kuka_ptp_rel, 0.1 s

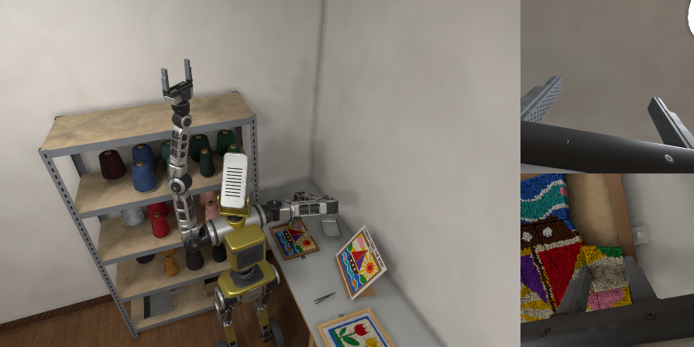R joints 89 114 -116 119 -89 64 -80, 215 -437 47, 2 23 -97, 99 -15 -1, 42. L joints 166 1 -51 21 115 14 78, 111 142 1155, -8 -5 100, -58 81 -1, 110. Torso joints 421. Base. Camera -1026 360 1473, 74 -35 -58, -44 -90 -3

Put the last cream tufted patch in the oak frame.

R: PTP_REL {A1 -0.43, A2 -3.26, A3 -0.06, A4 -2.56, A5 1.98, A6 2.33, A7 0.70}
R: GRIP(37.1)
L: PTP_REL {A1 0.01, A2 -0.06, A3 -0.08, A4 -0.13, A5 -0.28, A6 0.01, A7 0.35}
